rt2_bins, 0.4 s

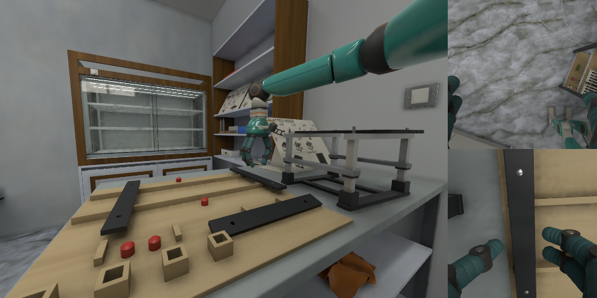R 461 -534 87, 1 1 -100, 32 95 1, 42, tips 0 -30 145, 12 29 147, -12 29 146. L 510 464 355, 26 0 -97, -1 -100 0, 126, tips 0 75 145, 12 -74 147, -12 -74 147. Base. Head -46 6. Camera 169 -66 184, 69 -71 -10, -72 -70 0

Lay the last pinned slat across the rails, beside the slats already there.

0 129 129 122 128 128 128 170 128 128 128 128 128 128 128 128 128 128 128 128 128 128 128 0 128 128 128 128 128 128 128 128 128 128 128 128 128 128
